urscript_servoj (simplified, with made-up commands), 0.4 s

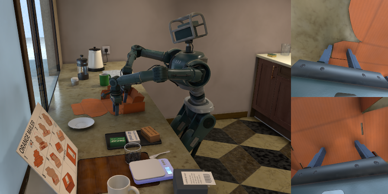R joints 103 22 -112 97 90 -68 65, 487 -59 16, 18 3 -98, 16 -99 0, 90. L joints 102 28 -117 74 -70 70 -131, 561 166 15, 2 -8 -100, 17 -98 8, 45. Torso joints 374. Base. Camera 704 1746 692, -20 -92 -34, -98 21 0
right: servoj([1.7935, 0.3892, -1.9466, 1.6923, 1.5742, -1.1803, 1.1322])
right: rq_move(47)
left: servoj([1.7844, 0.4845, -2.0374, 1.2855, -1.2217, 1.2174, -2.2778])
left: rq_move(150)
set_torso([0.374])
set_base([0.000, 0.000, 0.0000])

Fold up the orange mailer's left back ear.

right: servoj([1.7625, 0.3773, -1.9625, 1.6751, 1.5678, -1.1607, 1.1313])
left: servoj([1.7879, 0.4650, -2.0229, 1.2658, -1.2087, 1.2319, -2.2768])
left: rq_move(151)
set_torso([0.372])
set_base([0.000, 0.000, 0.0002])
